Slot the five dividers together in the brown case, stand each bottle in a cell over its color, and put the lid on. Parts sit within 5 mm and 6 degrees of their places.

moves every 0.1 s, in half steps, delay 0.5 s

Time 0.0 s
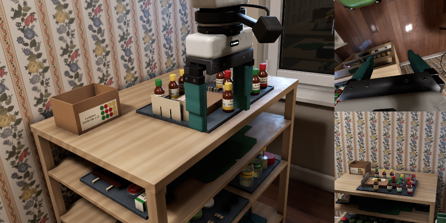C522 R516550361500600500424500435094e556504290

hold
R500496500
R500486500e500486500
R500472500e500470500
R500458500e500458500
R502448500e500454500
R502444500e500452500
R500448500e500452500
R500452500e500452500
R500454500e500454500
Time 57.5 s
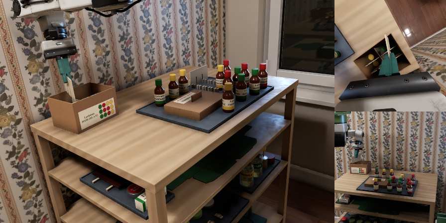C522 R415566484515595472412500452002e465500444

R504514503500470500500
R502514500500478500500
R500518500500488500500
R500520500
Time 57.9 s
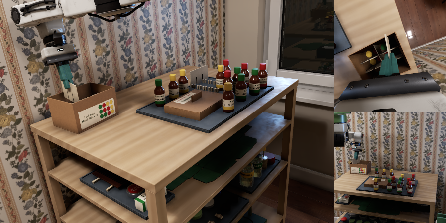C522 R415571485519595476422500437002e466503446

R500524500
R500526500
R500530500
R500532500e524518545
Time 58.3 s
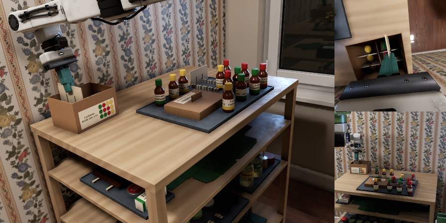C522 R416574485524595481438500422002e467505448

R500528500e525516538
R502522500e515508519
R502518498e504496503
R502512498e500492498
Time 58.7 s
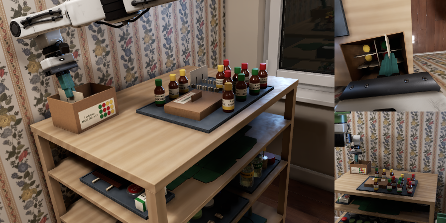C522 R416578485525595481439500421002e469507451

Re500496498
hold
R500500500
hold
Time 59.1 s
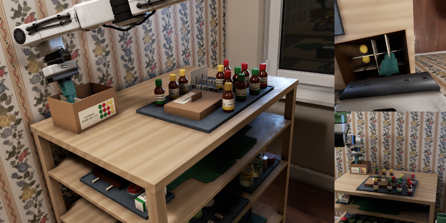C522 R416584485524595481439500421002e472510458

hold
R500500500500500500500
hold
hold
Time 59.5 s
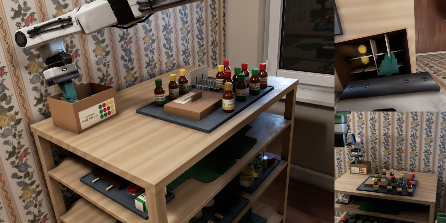C522 R416586485524595481439500421002e472509458

hold
R500502500
R500506500
R500508500
R500508500e501510496
R500508500e501514496
R500510500
R500514500
R500518500e500514498
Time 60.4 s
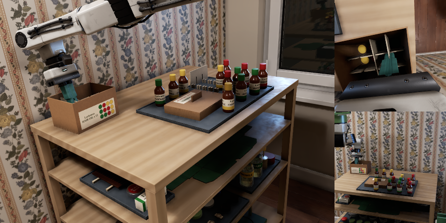C522 R416587485524595481439500421002e472509458

R500500500e500500500
Re498500500
hold
hold
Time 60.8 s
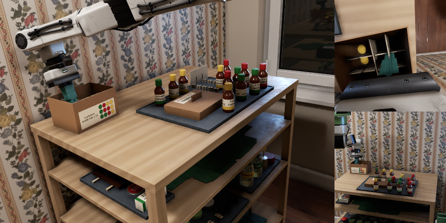C522 R416587485524595481439500421002e472511458

hold
hold
hold
Re492498490
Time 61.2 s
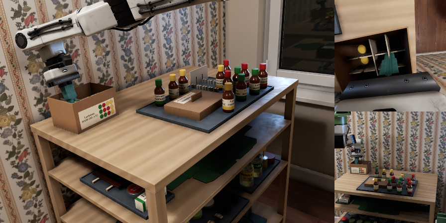C522 R416587485524595481439500421002e472511458

hold
Re491498486
hold
Re493502486
Re493504484
Re495506485
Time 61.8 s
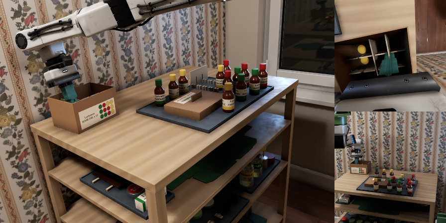C522 R416587485524595481439500421002e472511457

Re496508487
R500498500e496508489
R496496501e497498495
Re498490502
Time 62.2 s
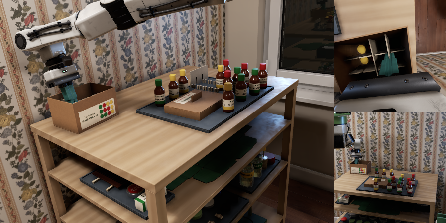C522 R416587485524595481439500421002e470511454

R500498502
R502500502
R501504504
R501508504e501510496
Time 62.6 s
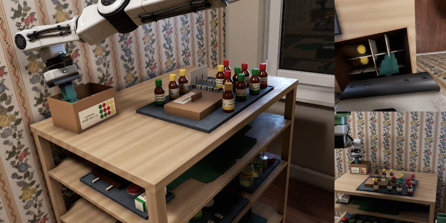C522 R416587485524595481439500421002e469512452

R500510502e502518492
R500514498e502522492
R500514500e504520499
R500514500e504516499
